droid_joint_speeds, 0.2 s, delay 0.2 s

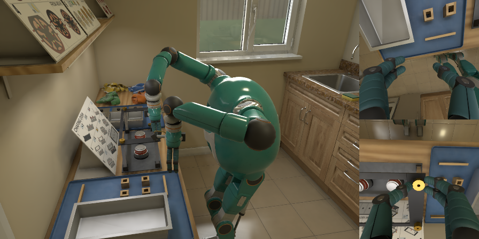R joints 132 25 -101 83 -53 72 159, 414 90 188, -1 1 -100, -8 100 1, 22, tips 0 -21 145, 12 19 146, -12 17 146. L joints 86 98 -60 122 -72 93 -58, 360 342 200, 1 1 -100, -25 -97 -1, 57, tips 0 38 145, 12 -37 147, -12 -37 147. Torso joints 473. Base. Camera 456 1148 775, -13 -89 -43, -99 15 -1

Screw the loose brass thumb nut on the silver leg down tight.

[-0.24, 0.03, 0.32, 0.02, -0.31, 0.19, -2.02, 0.80, 0.000, 0.000, 0.000, 0.000, 0.000, 0.000, 0.000, 0.000, 0.000, 0.00, 0.00, 0.00, 0.00, 0.00, 0.00, 0.00, 0.54, 0.000, 0.000, 0.000, 0.000, 0.000, 0.000, 0.000, 0.000, 0.000, 0.000, 0.000, 0.000, 0.00]
